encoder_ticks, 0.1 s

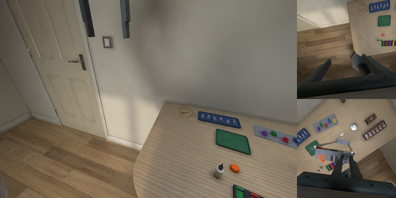R joints 144 51 -132 68 -63 105 -129, 581 -541 392, 0 0 -100, -68 -73 0, 24. L joints -24 146 49 72 138 -110 28, 524 330 539, 0 0 -100, 0 -100 0, 128. Torso joints 563. Base. Camera 138 33 563, 80 32 -50, 37 -93 0
3691,2630,546,2822,1334,3246,583,24,1780,3715,2610,2873,3613,793,2366,128,563,0,0,2048

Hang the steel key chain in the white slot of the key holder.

3690,2630,546,2821,1335,3246,582,37,1780,3715,2610,2873,3613,793,2366,128,563,0,0,2048
